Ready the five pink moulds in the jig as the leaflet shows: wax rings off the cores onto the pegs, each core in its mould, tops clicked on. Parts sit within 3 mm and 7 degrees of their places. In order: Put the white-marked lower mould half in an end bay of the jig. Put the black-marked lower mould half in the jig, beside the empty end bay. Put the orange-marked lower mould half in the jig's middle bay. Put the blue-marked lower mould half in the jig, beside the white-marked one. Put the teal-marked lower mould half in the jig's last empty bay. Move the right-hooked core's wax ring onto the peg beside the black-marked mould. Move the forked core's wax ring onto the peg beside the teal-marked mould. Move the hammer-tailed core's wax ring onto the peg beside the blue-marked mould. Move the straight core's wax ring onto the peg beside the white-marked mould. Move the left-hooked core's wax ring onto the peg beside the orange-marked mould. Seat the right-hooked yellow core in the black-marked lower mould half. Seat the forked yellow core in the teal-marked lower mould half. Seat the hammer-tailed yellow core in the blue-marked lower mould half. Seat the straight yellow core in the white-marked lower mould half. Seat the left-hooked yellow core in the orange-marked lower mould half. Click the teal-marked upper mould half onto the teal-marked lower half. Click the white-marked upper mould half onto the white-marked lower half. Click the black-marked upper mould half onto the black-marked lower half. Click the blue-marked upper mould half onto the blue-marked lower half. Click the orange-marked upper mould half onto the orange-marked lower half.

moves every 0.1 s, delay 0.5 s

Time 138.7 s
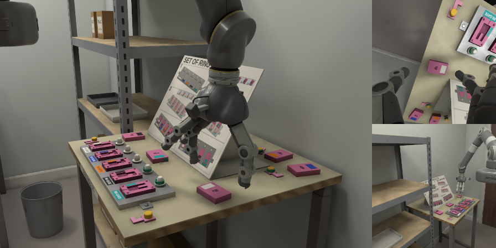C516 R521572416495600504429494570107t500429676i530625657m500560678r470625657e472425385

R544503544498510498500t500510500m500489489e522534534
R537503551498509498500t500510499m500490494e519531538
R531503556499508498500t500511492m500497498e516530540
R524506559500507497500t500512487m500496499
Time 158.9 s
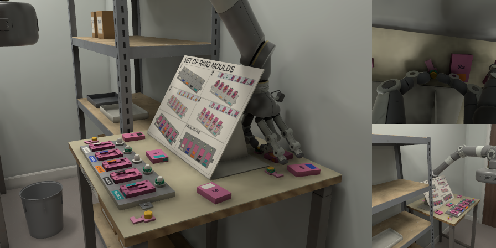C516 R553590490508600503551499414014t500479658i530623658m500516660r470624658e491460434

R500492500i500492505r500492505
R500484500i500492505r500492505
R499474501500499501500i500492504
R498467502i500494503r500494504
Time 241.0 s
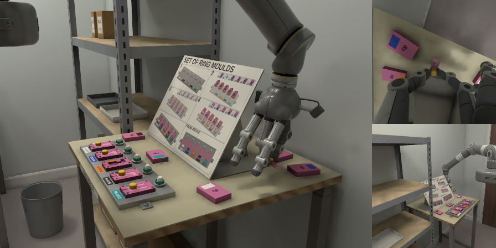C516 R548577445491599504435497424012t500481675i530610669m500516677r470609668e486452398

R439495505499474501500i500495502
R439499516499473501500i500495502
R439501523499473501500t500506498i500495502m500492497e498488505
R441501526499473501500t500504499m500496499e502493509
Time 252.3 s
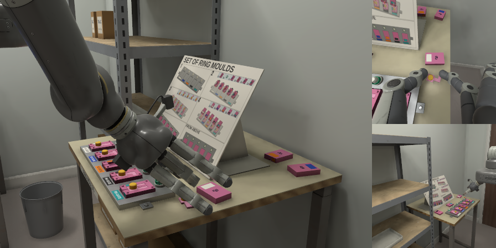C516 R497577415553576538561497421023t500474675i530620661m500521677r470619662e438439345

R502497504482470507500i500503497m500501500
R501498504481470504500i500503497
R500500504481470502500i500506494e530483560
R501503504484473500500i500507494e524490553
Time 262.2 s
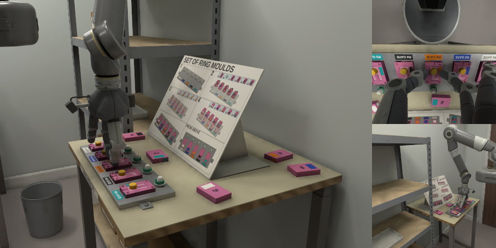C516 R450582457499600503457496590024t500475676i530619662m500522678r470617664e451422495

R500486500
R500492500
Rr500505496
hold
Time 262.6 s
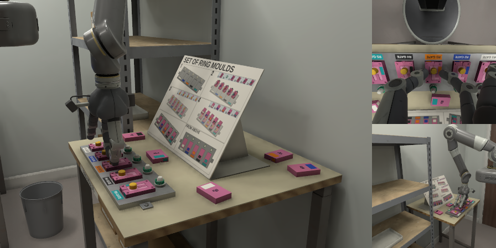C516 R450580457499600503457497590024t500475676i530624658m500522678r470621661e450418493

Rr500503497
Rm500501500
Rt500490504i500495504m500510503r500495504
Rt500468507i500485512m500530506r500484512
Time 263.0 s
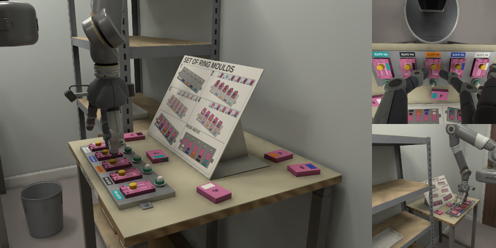C516 R450575457499600503457496590024t500475676i530625657m500522678r470621660e449413490

Rt500446504i500475517m500552504r500474518
Rt500444497i500473516m500552498r500472517
Rt500459494i500479511m500535495r500480511
Rt500478494m500520494r500489505
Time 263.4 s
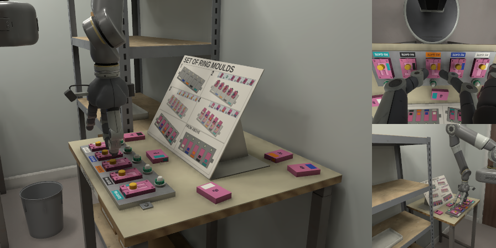C516 R450575457499600503457496590025t500475676i530625657m500523678r470625657e449414490

Rt500490496
hold
Rt500502498i500495500m500497499r500495500
R502499502500503500500t500511499i500487500m500488500r500488500
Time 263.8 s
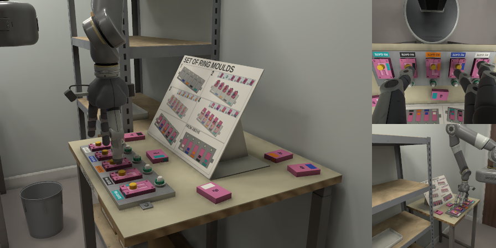C516 R450575457499600503457497590131t500423681i530598675m500577682r470598675e449414490

R505499504500508500500m500488500r500489500
R508499506500514500500t500510499i500490499m500489499r500490499
R511499509500519500500t500508500i500490500m500489500r500489500
R515499512500525500500t500507500i500489500m500488500r500489500
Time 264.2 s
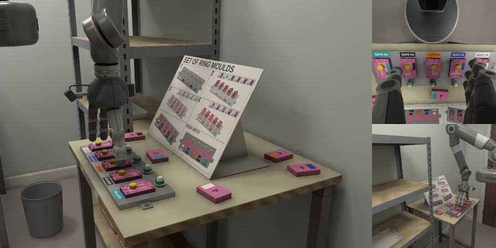C516 R450575457499600503457497590152t500408676i530591678m500589678r470591678e449414490

R517499514500529500500t500506500i500488500m500488500r500488500
R518498514500530500500t500507500i500489500m500488500r500489500
R518498514501530500500t500507500i500489500m500488500r500489500
R518499515501530500500t500508500i500488500m500488500r500488500
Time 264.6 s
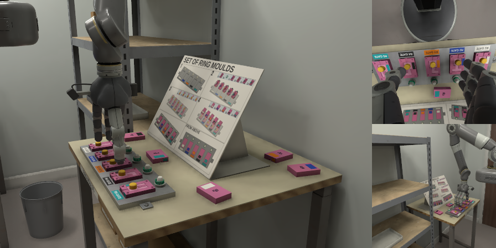C516 R453575460499600503473497596130t500421676i530576678m500574678r470576678e451410485

R517499515500530500500t500509500i500488500m500488500r500488500
R517499515500530500500t500510500i500488500m500488500r500488500
R518500515501530500500t500511499i500488500m500488500r500488500
R518501514501530500500t500511499i500488500m500489500r500488500
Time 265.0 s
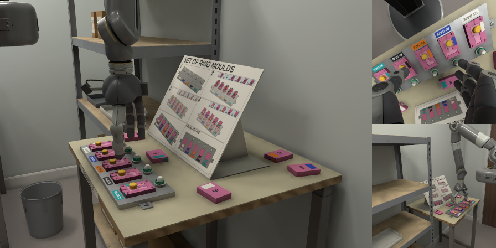C516 R461574466501600503517497599107t500429676i530562678m500559678r470562678e457407475

R517503514500528500500t500511500i500490500m500495500r500490500
R514505512500524500500t500511500i500495500m500496500r500495500
R511508510500519500500t500512500i500496500r500497500
R508511506501513500500t500512500i500498500r500498500
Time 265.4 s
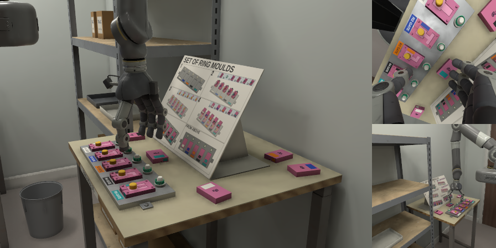C516 R469574472502600502560497580083t500438676i530548678m500545678r470548678e460406469

R506514504501508499500t500501500
R503512502500504499500t500503499i500497499m500497499r500497499
R500509501t500501500i500499500m500499500r500499500
R499506500t500505500i500498500m500499500r500498500
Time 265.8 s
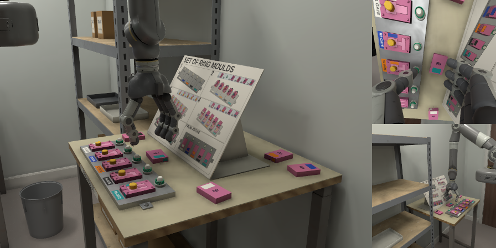C516 R475576478503600501587497549063t500451676i530537678m500537678r470537678e462409470

R500504499t500507500i500498500m500498500r500498500
Rt500501500i500501500m500500501r500501500
Rt500502500m500501500
hold
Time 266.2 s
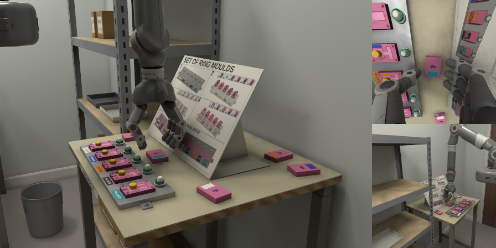C516 R478581480503600501592497539055t500457676i530535678m500535678r470535678e464414473

R500500500
R500501500
R500504500500501500500
R500508499
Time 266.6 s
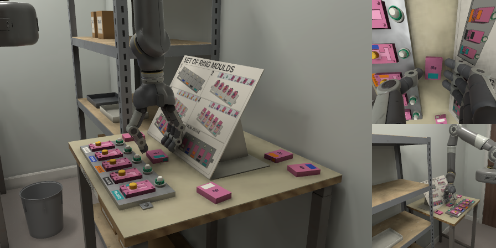C516 R477582480503600501592496539050t500461676i530535678m500535678r470535678e465415473

R500511499
R500511500
R500508500
R500504500
R500502500
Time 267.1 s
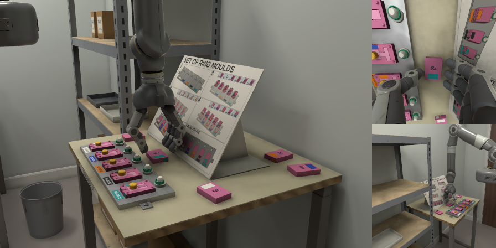C516 R477584479503600501592496538050t500462676i530535678m500536678r470535678e465417474

hold
hold
Rt500505500i500495500m500495500r500495500
R500500500
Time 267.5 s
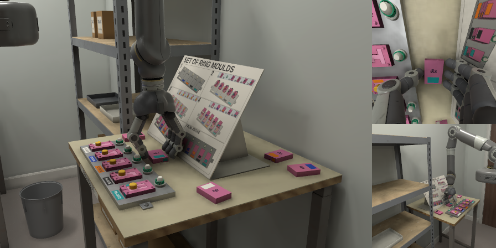C516 R478588479503600501592497538050t500462676i530535678m500536678r470535678e467420476

Ri500495500m500495500r500495500
Rt500499500i500499500m500495500r500495500
Rt500505499i500497499m500498499r500498499
Rt500516496i500492498m500494498r500493498
Rt500526492i500488497m500489497r500489497
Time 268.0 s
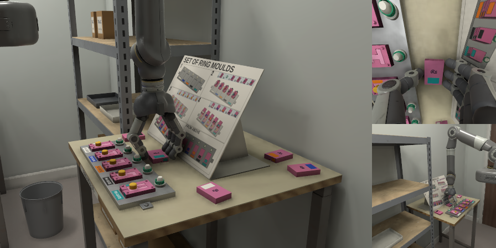C516 R477588479503600501592497538046t500464676i530533678m500533678r470533678e467420475

Rt500527491i500487497m500487497r500487497
R500495499t500526490i500485496m500486496r500485496
R500486498500501500500t500525491m500485496
R500478491500508500500
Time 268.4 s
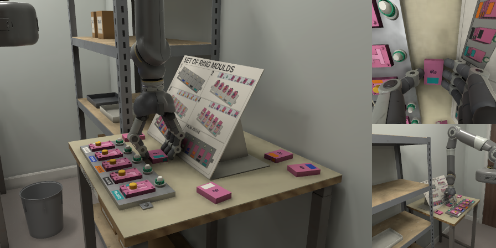C516 R477588479503600501592497538042t500465676i530531678m500531678r470530678e467420476

R499473480500518500500
R497475466500528500500
R496480454500536501500
R494485446500541501500
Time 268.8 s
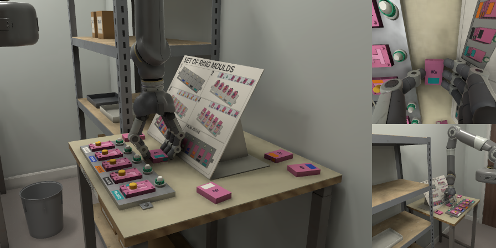C516 R478586479503600501592496538038t500469675i530530678m500530678r470530678e466418474

R493489443500543500500
R493493442500544500500
R493495442500544500500
R493499447500540500500
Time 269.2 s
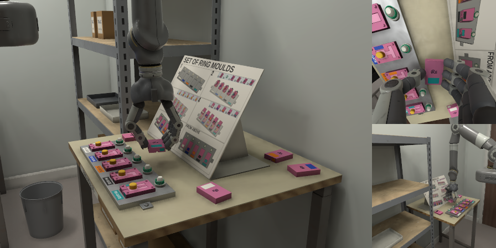C516 R477576468504600500600496506038t500468675i530530678m500530678r470530678e465407463

R494504455500533500500
R496510469499523500500e509510474
R497515483499513500500e512515489
R499515494499505500500e511515496
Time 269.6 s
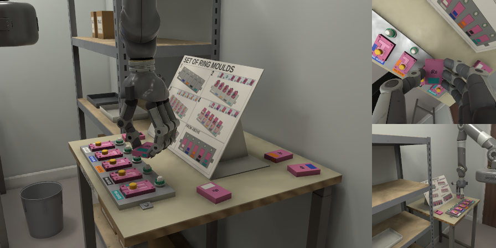C516 R473571442503600498581497442038t500468675i530530678m500530678r470530678e468403441

R500510499500501500500e508510500
R500505499e504505502
Re501502501
hold
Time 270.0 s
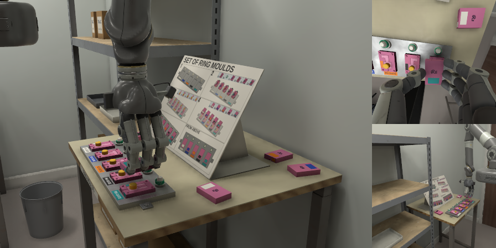C516 R471574425502600497548497412038t500468675i530530678m500530678r470530678e473407428

hold
R500503500
R500507500
R500508500
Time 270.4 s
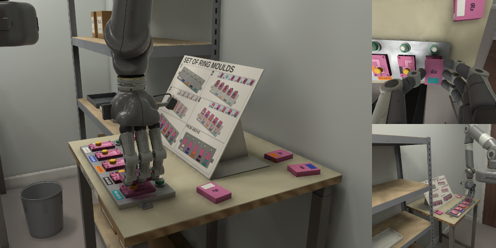C516 R471578424502600497545497411039t500468675i530530678m500530678r470530678e475410427

R500508500500499500500
R500506500
R500503500
R500503500
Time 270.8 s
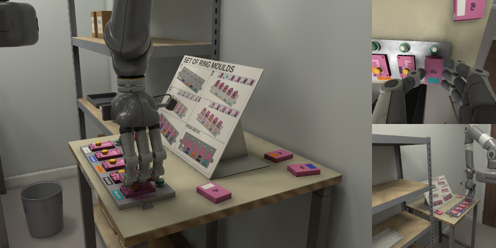C516 R471579424502600497545497411039t500468675i530530678m500530678r470530678e476412427

R499505500
R499507500
R500508501
R500509501
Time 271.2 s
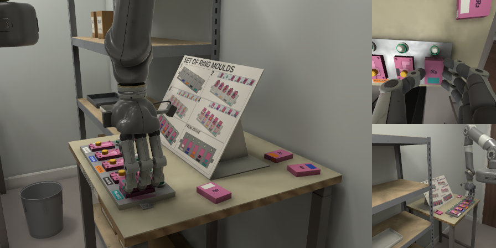C516 R471582424502600497546497411039t500467675i530530678m500530678r470530678e477414427

R500510500
hold
R500507500
R500504500
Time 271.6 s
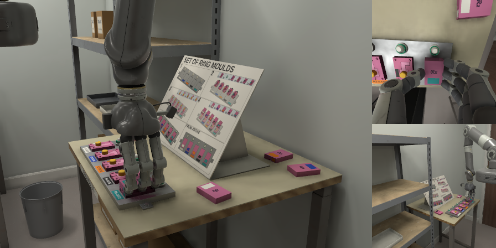C516 R471583424502600497546497411039t500467675i530530678m500530678r470530678e478416427

R500501500
R500499501
R500498501
hold
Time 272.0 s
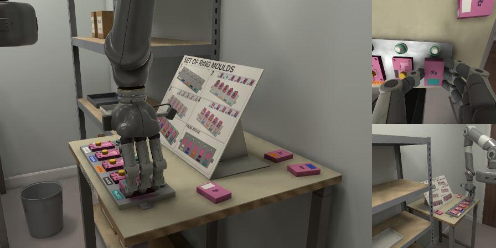C516 R471584424502600497546496411039t500467675i530530678m500530677r470530678e478416427

R499499500
hold
hold
Rt500520493i500489497m500489497r500489497
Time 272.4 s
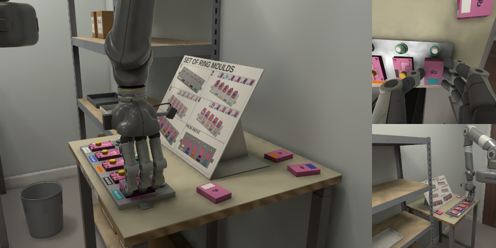C516 R471583424502600497546496411040t500467675i530530678m500530678r470530678e478415427

Rt500507498i500496499m500496499r500496499
R500499500t500499500i500501500m500501500r500501500
Rt500498500i500502500m500502500r500502500
Rt500497500i500503500m500503500r500503500
Rt500497500i500504500m500504500r500504500
Rt500494500i500506500m500506500r500506500
Rt500496500
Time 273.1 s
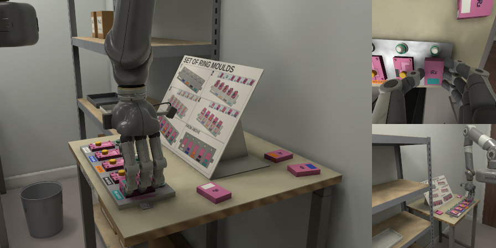C516 R471583424502600497546497411042t500466675i530531678m500531678r470531678e478415427

hold
hold
R500499500
R500491500500501500500t500499500
R502483500500503500500
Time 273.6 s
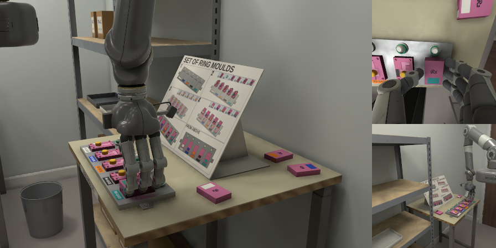C516 R471583424502600497546497411052t500461675i530537678m500537678r470537678e478415427

R510480500500509500500
R519482500500518500500
R531488500500529500500
R540493501500537500500
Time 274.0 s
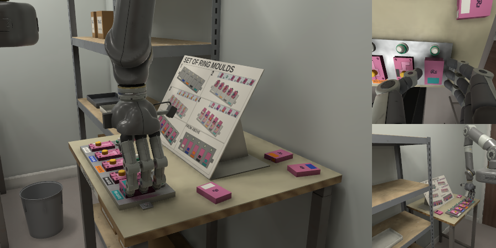C516 R471581424501600497546497411055t500460675i530539678m500539678r470538678e477413427

R545497501500541501500
R546500501500543500500
R547502501499544500500
R545505500499543500500
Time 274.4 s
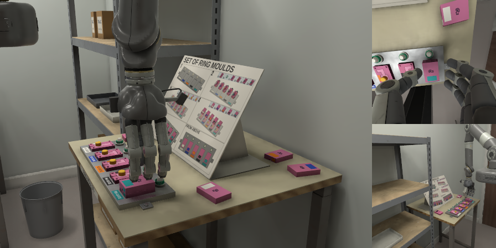C516 R479573424501600497519497402056t500459675i530539678m500539678r470539678e472406428

R539509501500536499500
R531513500500529499500
R520516499500518499500
R509517500500508499500
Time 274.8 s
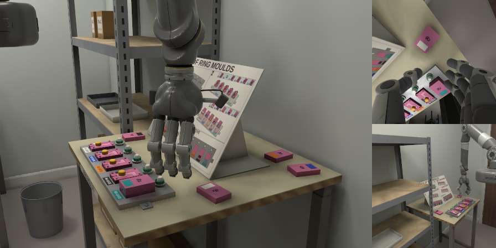C516 R499573424498600497454496411056t500459675i530539678m500539678r470539678e474410440

R502513500
R500508499
hold
R500501500500500500500
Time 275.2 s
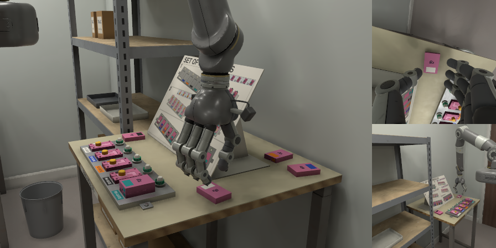C516 R513578424497600498420496440056t500459675i530539678m500539678r470539678e478421449

hold
hold
R499504500
R499508500
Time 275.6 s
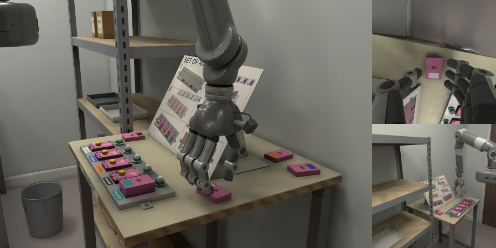C516 R514583424497600498419497442056t500459675i530539678m500539678r470539678e480424448

R500511500
R500511500
R500508500
R500505499
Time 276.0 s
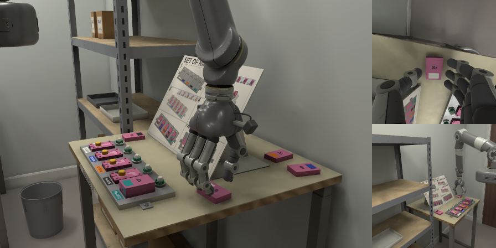C516 R514583424497600498418497442056t500459675i530539678m500539678r470539678e481425448

hold
hold
Rt500499501
hold
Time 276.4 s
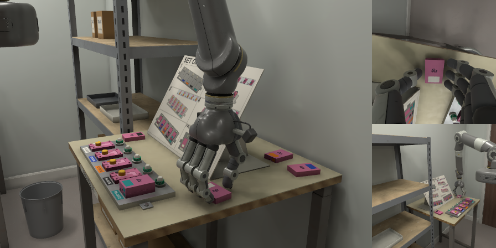C516 R514588424497600498418497442056t500459675i530539678m500539678r470539678e482428448

Rt500503501i500496500m500496500r500496500
Rt500505500i500495500m500495500r500495500
Rt500505500i500495500r500495500
R499501500t500505500i500495500m500495500r500495500
Rt500505500i500495500m500495500r500495500
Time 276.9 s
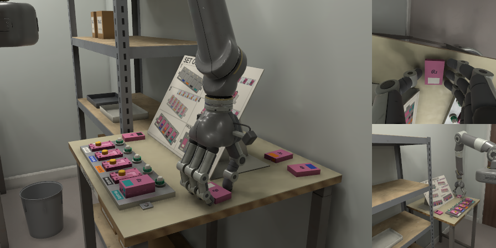C516 R514588424497600499419497442056t500459676i530539678m500539678r470539678e483428447

Rt500505500i500495500r500495500
Rt500501500i500495500m500496500r500495500
Rt500506499i500498500m500498500r500498500
Rt500516495i500494498m500494498r500494498
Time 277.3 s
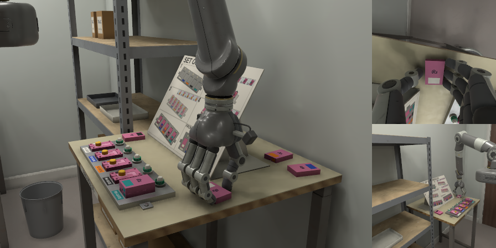C516 R514588424498600499419497442047t500463676i530533678m500534678r470533678e482428447

Rt500526491i500489496m500489496r500489496
R499499500t500528490i500487496m500487496r500487496
R498491501i500486496m500486497r500486496
R496482503499498500500
R486477509500493500500
R474477517500488500500e484469501
